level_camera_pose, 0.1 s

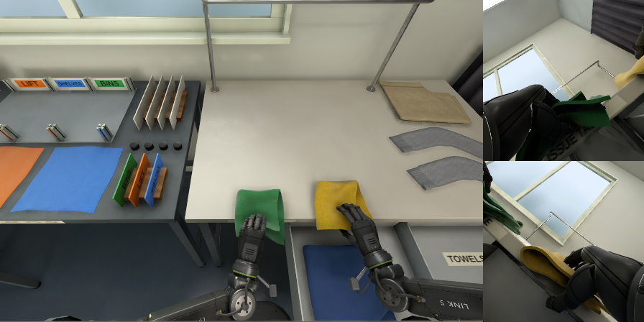R 292 616 254, -20 62 76, -16 -78 60, 57, tips 13 5 105, 18 74 105, 3 75 105, -10 75 102, -22 68 93. L 56 597 241, 24 40 88, -11 92 -39, 8, tips 13 -24 105, 18 -44 106, 4 -45 107, -11 -42 104, -23 -40 92. Base. Head 0 53. Camera 1393, 0 80 60, 100 0 0
R573654313480562576484422560057t500500500i500500500m500500500r500500500l500500500 L514649310524540588489592461008t500500500i500500500m500500500r500500500l500500500 B500500500 E500500

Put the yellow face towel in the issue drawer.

R573654312480562576484422560048t500504500i500496500m500495500r500495500l499502499 L514650310524540588490591461000t502480494i499512495m500506497r501505498
